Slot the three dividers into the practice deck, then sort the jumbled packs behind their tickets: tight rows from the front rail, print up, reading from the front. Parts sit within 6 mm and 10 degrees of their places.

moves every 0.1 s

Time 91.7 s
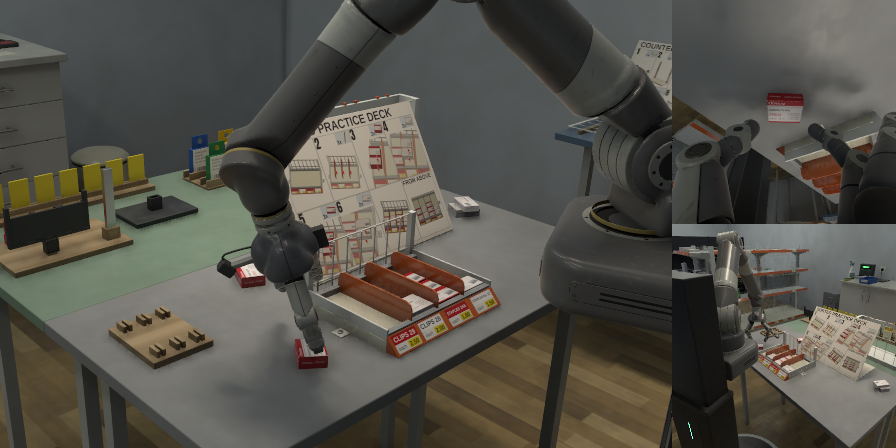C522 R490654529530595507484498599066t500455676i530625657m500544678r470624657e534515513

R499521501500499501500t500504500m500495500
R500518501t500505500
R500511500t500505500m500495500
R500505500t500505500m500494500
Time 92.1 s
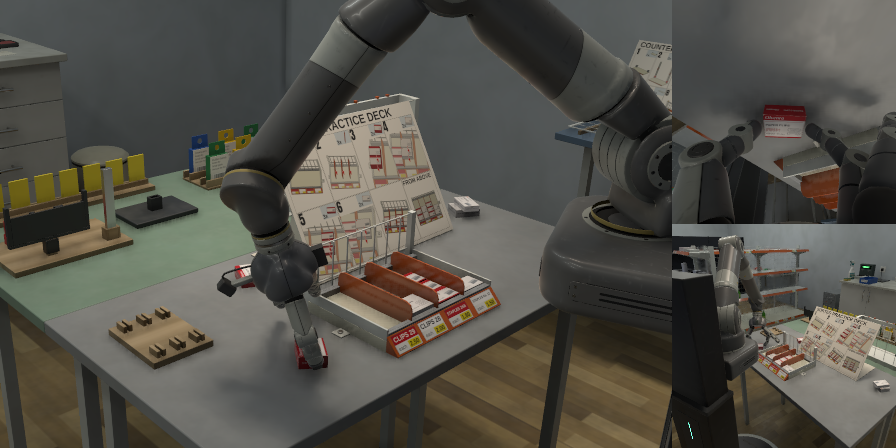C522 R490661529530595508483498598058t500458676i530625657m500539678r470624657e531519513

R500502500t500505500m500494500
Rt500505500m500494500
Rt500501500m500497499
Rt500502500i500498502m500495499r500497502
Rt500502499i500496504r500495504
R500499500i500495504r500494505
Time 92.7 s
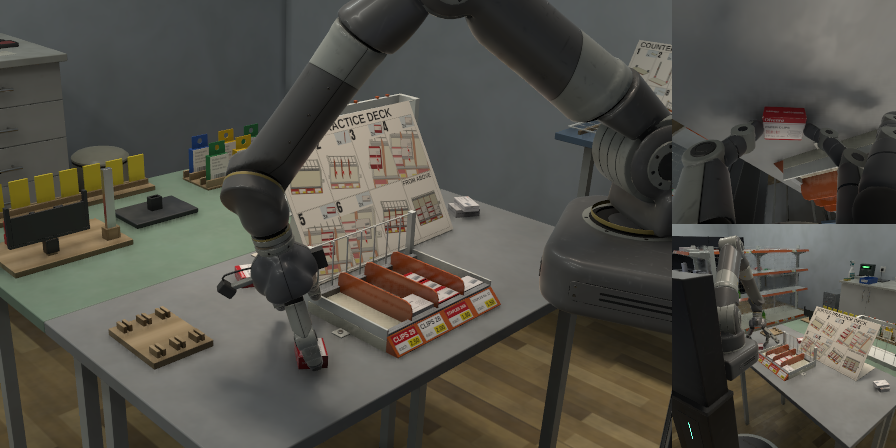C522 R489662529529595508483497598053t500461676i530623659m500537678r470621660e531520513

R500495500500501500500r500494505
R499490498500502500500i500497503m500496499r500494505
R496488492500507500500i500495504
R493490487500511499500
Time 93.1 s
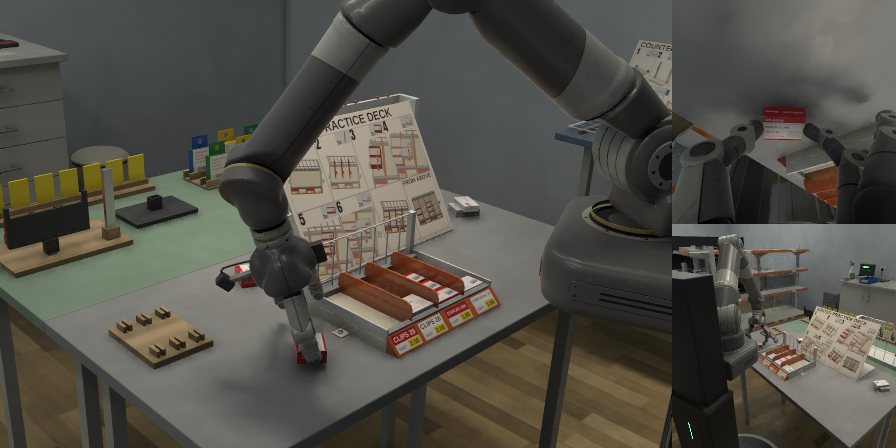C522 R489659528530595506488498599053t500460676i530618663m500536678r470615665e532518512

R493496487500511499500i500498502
R495503490500508500500
R498508494500504500500
R500510498i500502499
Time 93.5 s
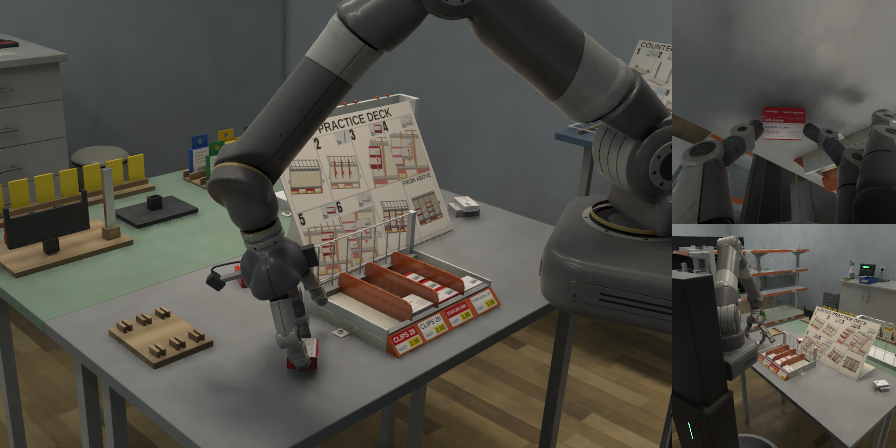C522 R487659523531595503500497600053t500460676i530616664m500536678r470614666e531520511

R500509500
R500506501t500502500m500497500
Rt500501500i500499500m500499500
Rt500499500m500501500
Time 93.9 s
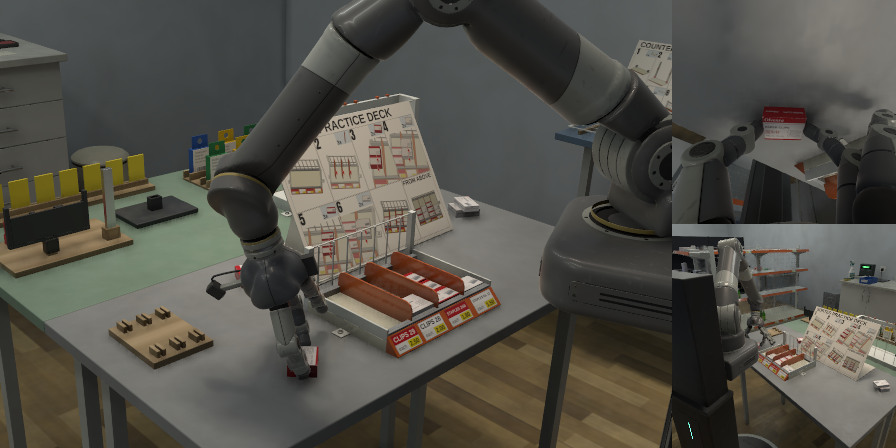C522 R487662523531595502500497600053t500460676i530616664m500537678r470614666e529522511

Rt500498500m500502500
Rt500496500m500503500
Rt500495500m500504500
R500500500t500497500m500504500r500503498
Ri500510493r500506495
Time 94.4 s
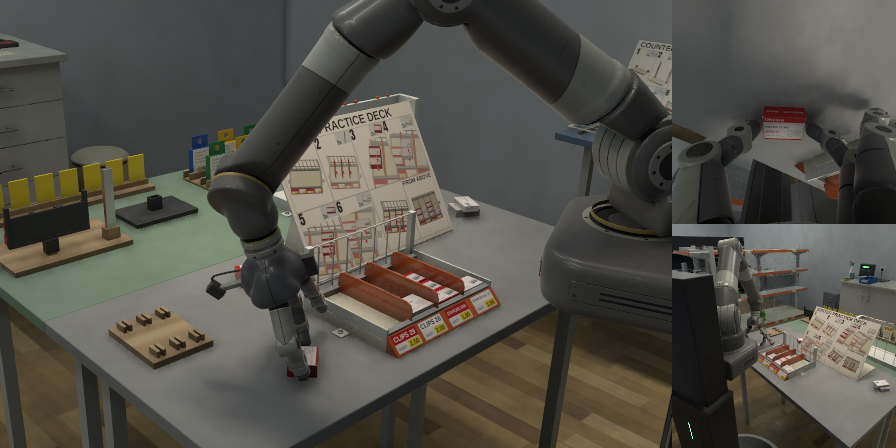C522 R487662523531595502500497600062t500456676i530610669m500541679r470616664e529522511

Ri500509494r500508494
Ri500507495
Ri500506495
Ri500507494r500505496
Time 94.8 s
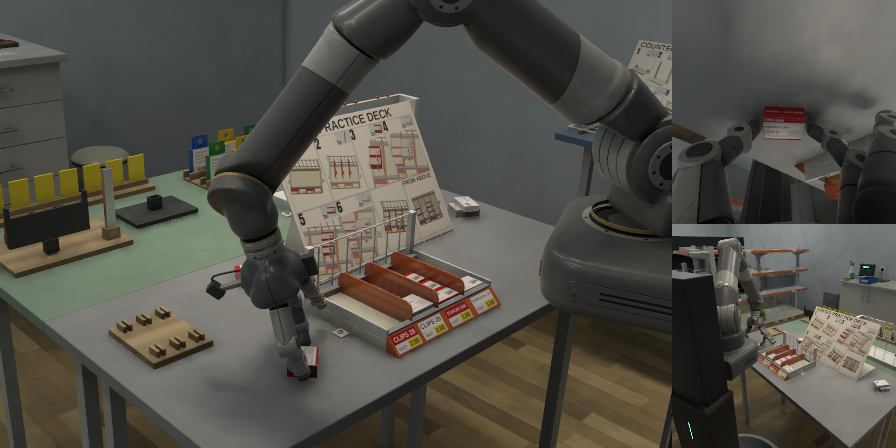C522 R487662523531595502500497600063t500456676i530619662m500542679r470620661e529522511

Rr500505496
hold
Ri500502498
R500498500500501500500
R500491500r500502498
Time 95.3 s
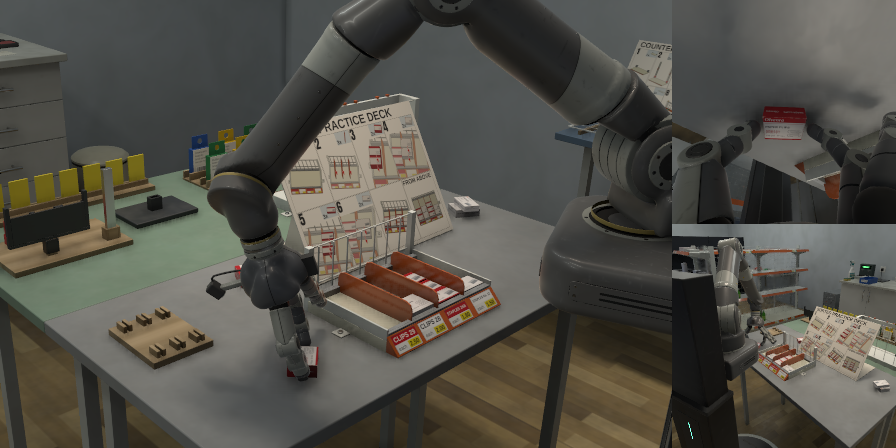C522 R487662523531595502500497600063t500456676i530624657m500542679r470623658e529522511

R500483500500504501500
R501478500500514503500
R501477501501526505500t500503500m500497500r500502498
R501486502503538507500i500497502m500495499r500500499
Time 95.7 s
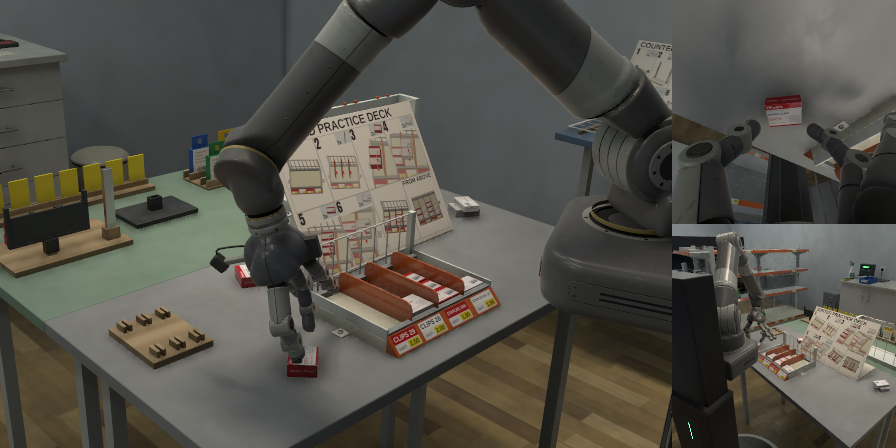C522 R487654523528596498516497599063t500456676i530625657m500542679r470623659e535515512

R502495501504548508500t500503500i500499500m500497499r500502498
R503499500506552508500t500503500i500499501m500496499r500502498
R502499500508553508500t500501500i500502498m500500501r500503497
R502500499509551506500r500505496
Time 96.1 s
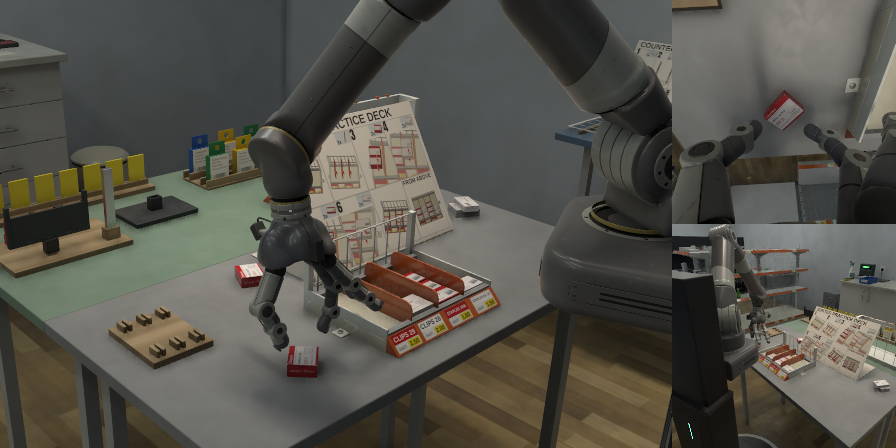C522 R487652523509599492585497553055t500459676i530624657m500537678r470620661e542509507

R501500499509546503500m500501500
R500500500507534502500i500501500r500503497
R500500500505521501500r500504496
R501500500503510500500
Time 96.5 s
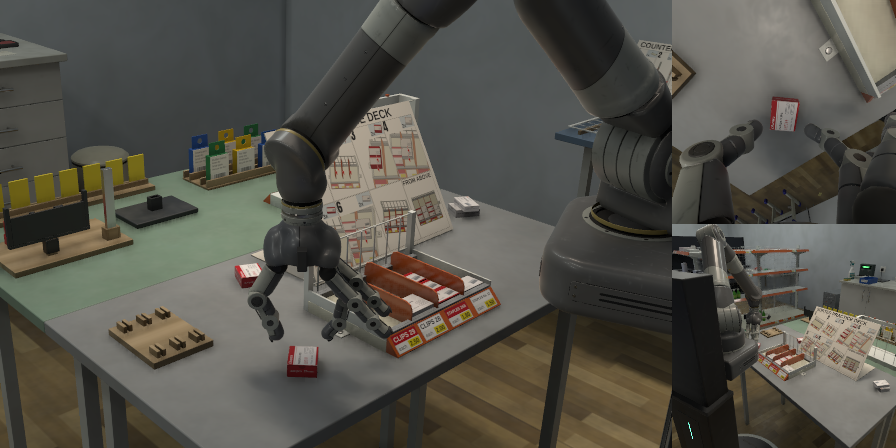C522 R487652523502600499600498502056t500459676i530626656m500538678r470621661e546509496

hold
hold
R500505501
R501510501
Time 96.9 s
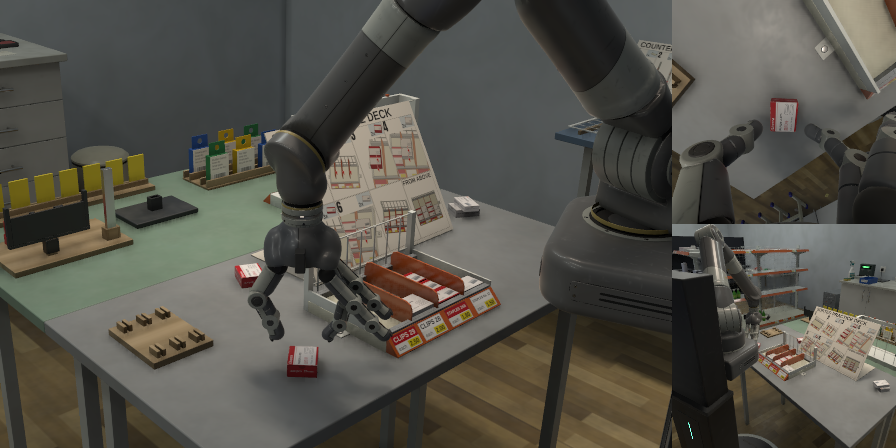C522 R487653523502600500600498499056t500459676i530625657m500538678r470621660e545510495

R501517500
R501521501t500504500m500496500r500503497
R500518501t500505500
R500512500t500505500m500496500
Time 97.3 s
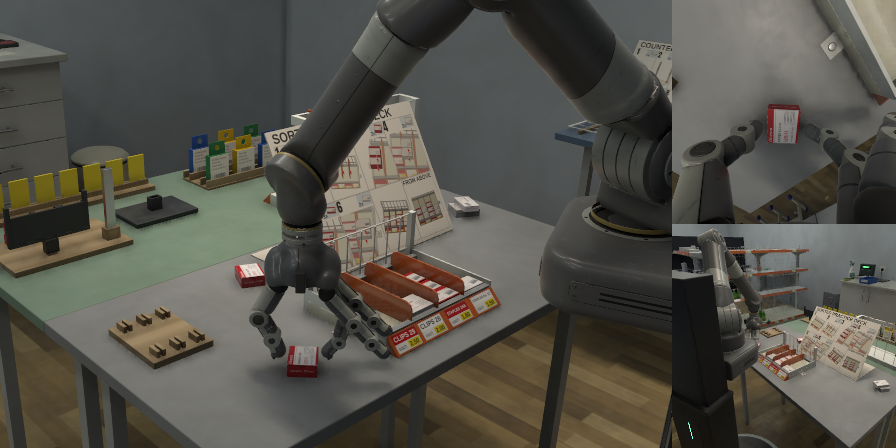C522 R487661523503600500600497499051t500461676i530625657m500536678r470621661e541514495

R500506500t500505500m500496500r500504496
Rt500505500m500496500
Rt500505500m500496500
Rt500501500m500500501
Rt500502499i500499501m500496499r500503497
Ri500496503r500501499
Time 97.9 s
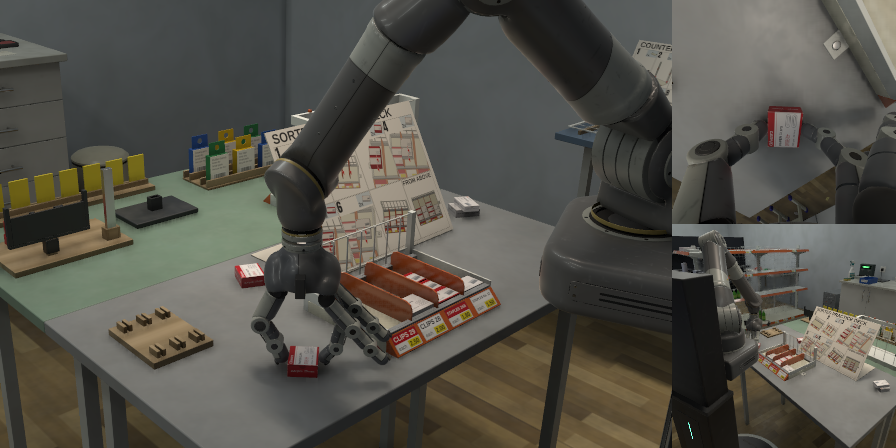C522 R487662523502600500600498499044t500466676i530625657m500533678r470620661e540515495

R500498500t500503499i500495504m500495499r500500499
R500492500i500496503r500500499
R502484501i500494505r500501499
R507471505500504499500i500494505
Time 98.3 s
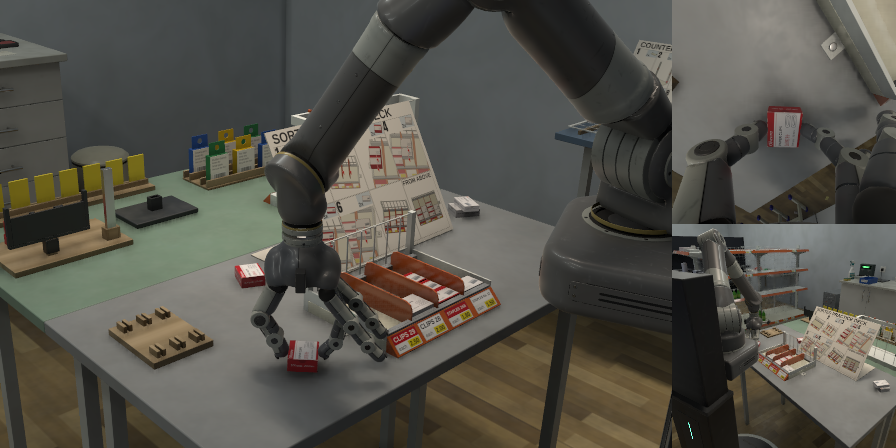C522 R488659523502600500600498499043t500466676i530619662m500532678r470614666e542513495

R514462511500510499500
R524467519499517498500
R535479527499524497500
R541490532500528497500
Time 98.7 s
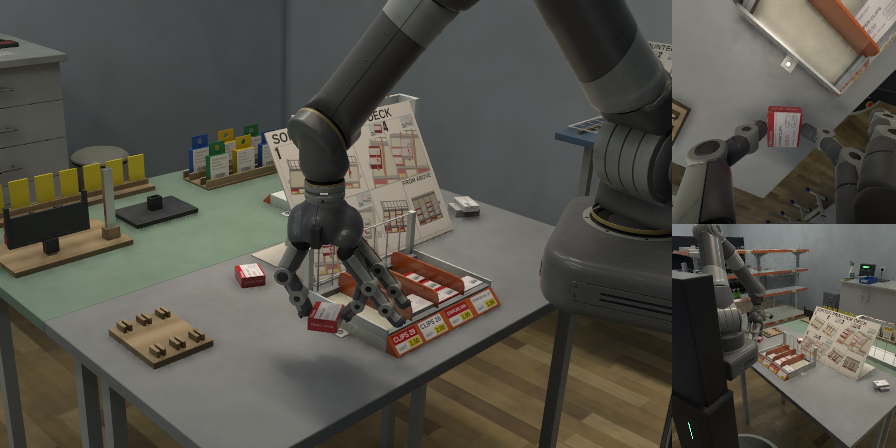C522 R498645532504600498597495474043t500466676i530614666m500532678r470614666e552504497

R543497533500530497500
R541500532499529498500
R536501529499525498500e503493515
R526500521499518498500
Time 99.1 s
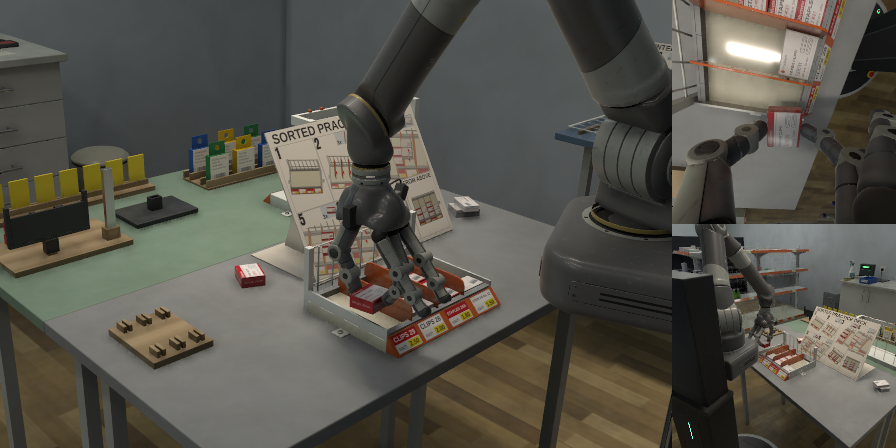C522 R515645546505600495577493437043t500466676i530614666m500532678r470614666e555500503

R516500512500511498500
R507500505500505499500
hold
hold
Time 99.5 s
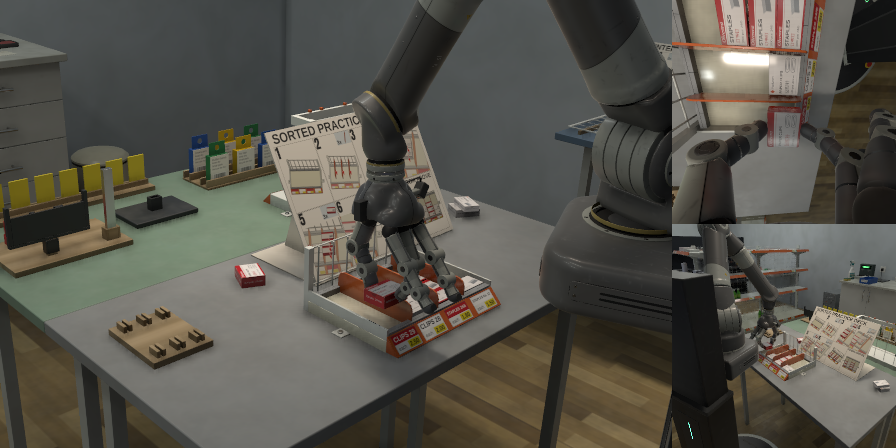C522 R520645549506600493570491429043t500466676i530614666m500532678r470614666e555499505

hold
R500503501500499499500
R500506501
R500512501
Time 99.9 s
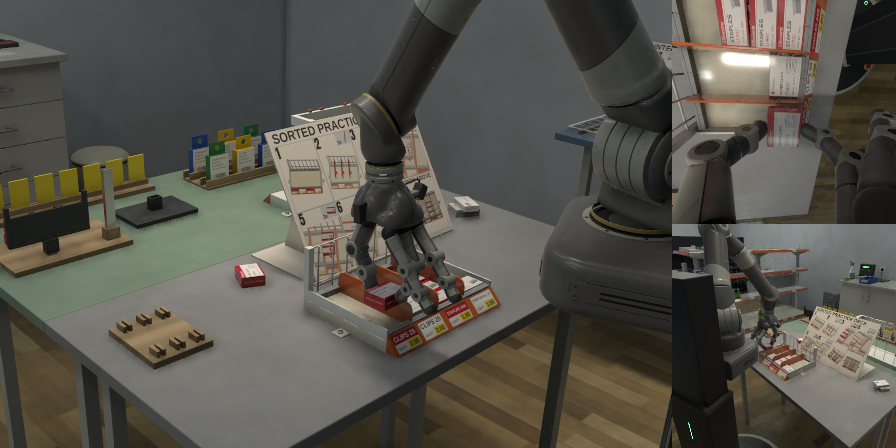C522 R520646549507600493570491430043t500466676i530614666m500532678r470614666e553500505

R500517500
R500519500
R500518501
R500512500
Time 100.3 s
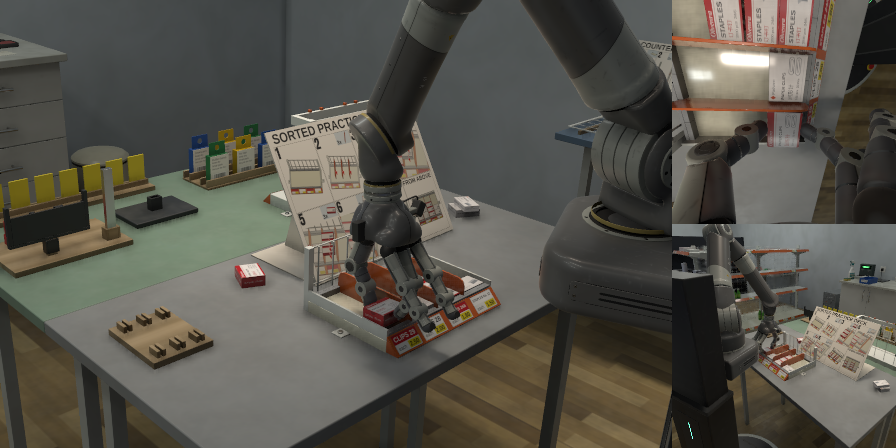C522 R520653549507600493570490430043t500466676i530614666m500532678r470614666e547505506

R500507500t500502500m500497499r500503498
R500503500t500501500m500499500r500501499
Rt500499500m500501500r500501500
R501500500t500498500m500502500r500499501
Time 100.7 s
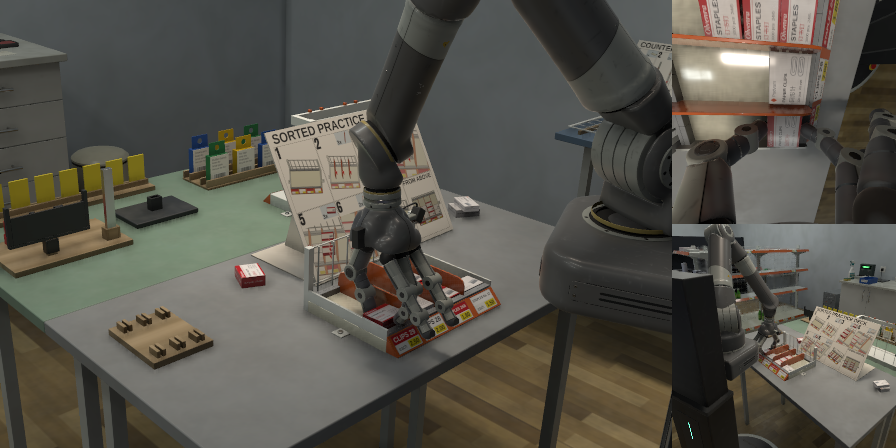C522 R520656549507600493570491430043t500466676i530614666m500532678r470615665e545506506

R501500500t500497500m500503500
hold
Ri500503498r500502498
Ri500507495r500506495
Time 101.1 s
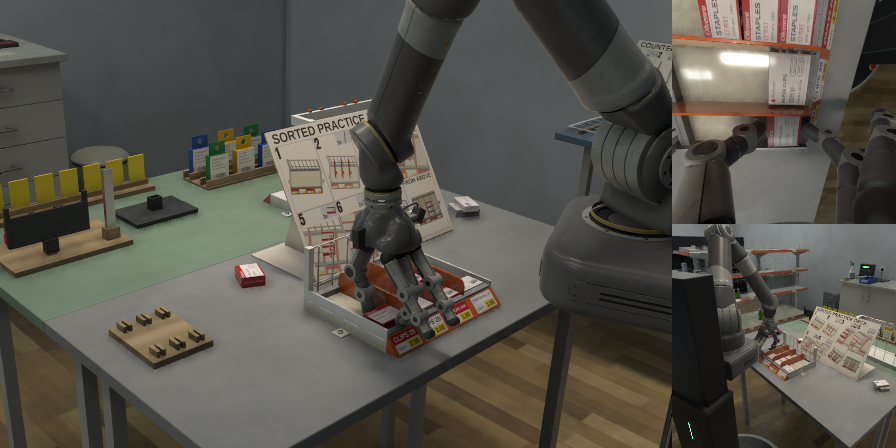C522 R520656549507600493570491430049t500463676i530616665m500535678r470615665e545506506

Ri500508494r500508493
Ri500506495r500507494
R501500499i500505496r500505496
R503500497i500503497
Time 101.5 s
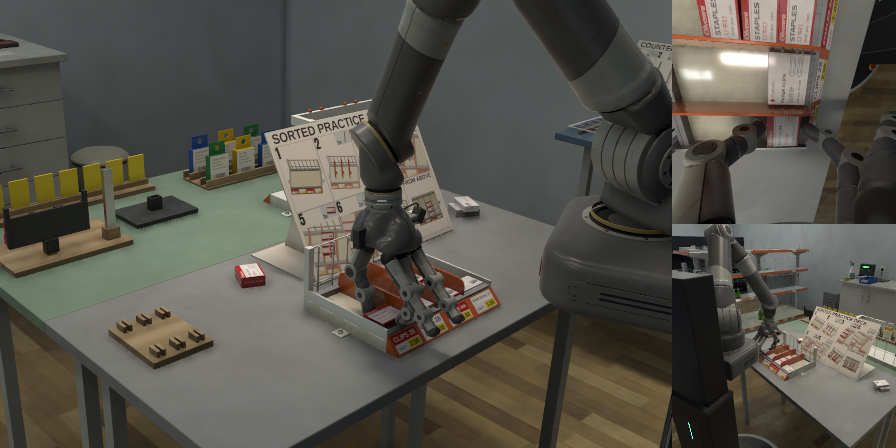C522 R520656549507600493570491430049t500463676i530623659m500535678r470624658e545506506

R504500496
R503500497i500503498
Ri500504496
R501499499i500503497
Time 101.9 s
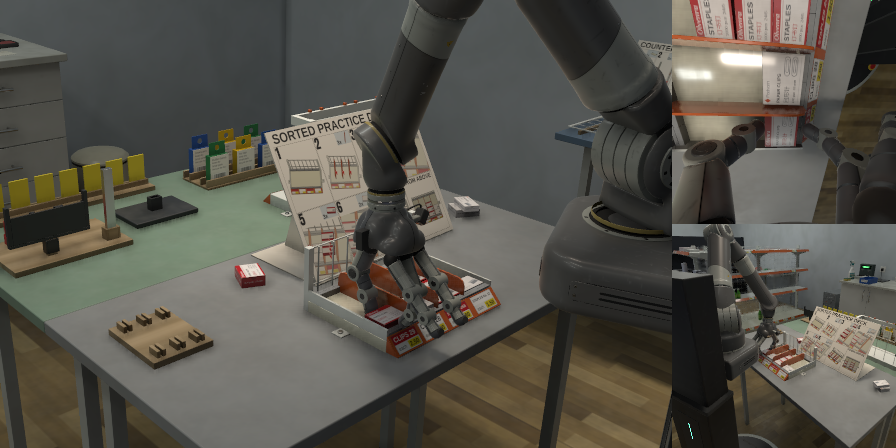C522 R521656548507600494570491429050t500462676i530624657m500535678r470624657e546505506

hold
hold
hold
R499499501
R497497502
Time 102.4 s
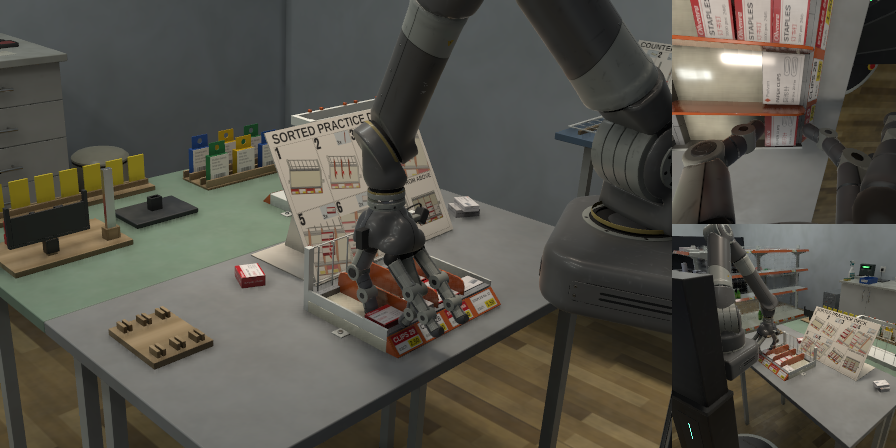C522 R521656548507600493570491429051t500462676i530625657m500535678r470624657e546505506

R498490502
R499481501500498500500
R498466501500492500500
R493456502500483500500t500496500m500504500
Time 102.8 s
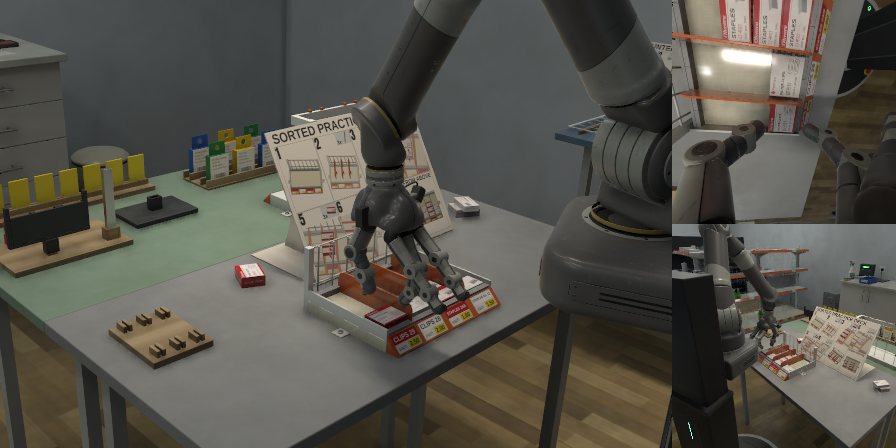C522 R520644549507600494576491436050t500462676i530625657m500536678r470624657e553500505

R480462504500471500500t500492500m500508500r500500499
R465475508501460501500
R450489510501453501500r500501499
R441497510501450501500
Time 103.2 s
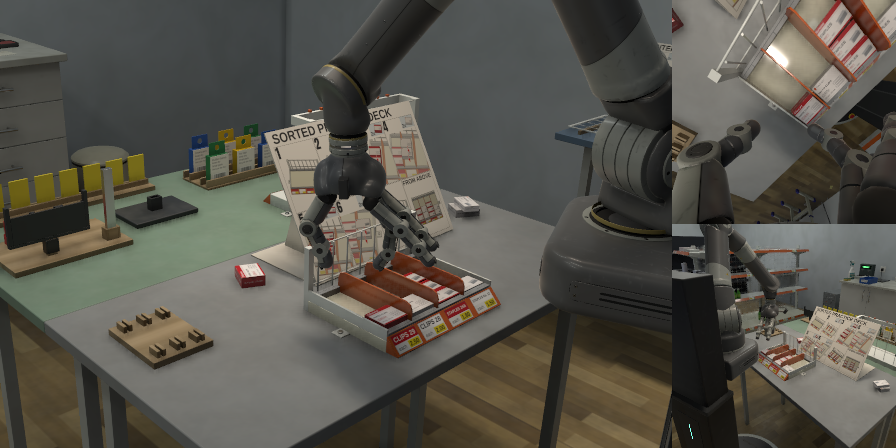C522 R506635551507600499598493484064t500455676i530625657m500543678r470624657e557497508

R438500509500450501500
R438500508499451501500
R439500510499451502500
R441500515499451503500
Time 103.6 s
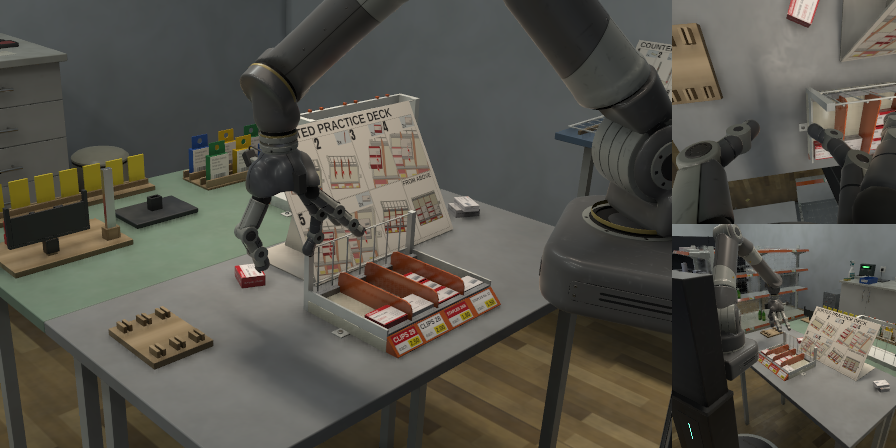C522 R475635556506600504576493565065t500455676i530625657m500543678r470625657e543506514

R447500526499451503500
R456500537498452502500
R471500546498455502500
R485500552498456502500
